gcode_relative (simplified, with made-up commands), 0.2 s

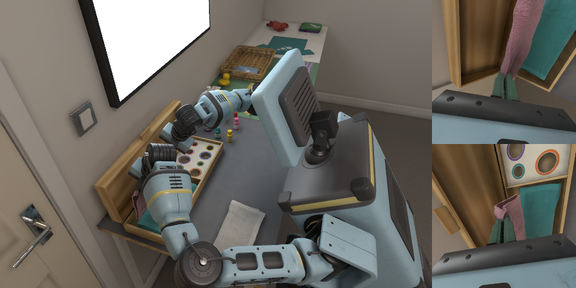R 668 25 191, 49 1 -87, -87 0 -49, 4. L 668 213 192, 50 0 -87, -87 -1 -50, 4. Base. Camera 205 697 899, 28 -71 -64, -93 -36 -2

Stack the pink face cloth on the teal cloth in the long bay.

T1 G91 G1 X16.3 Y1.9 Z-6.4 A0.2 B-1.2 C0.0 S0.0
T2 G91 G1 X16.7 Y1.7 Z-5.9 A0.4 B-1.1 C0.0 S0.0
